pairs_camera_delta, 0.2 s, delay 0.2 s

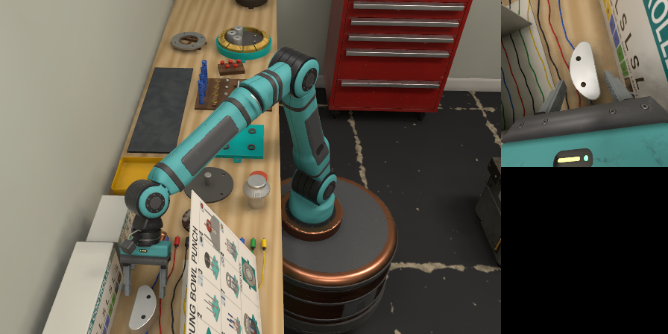R -251 296 1160, -5 99 13, -100 -6 4, 72. Camera 1061, 1 -74 -67

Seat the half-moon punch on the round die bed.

position x=+0 y=+14 z=+0
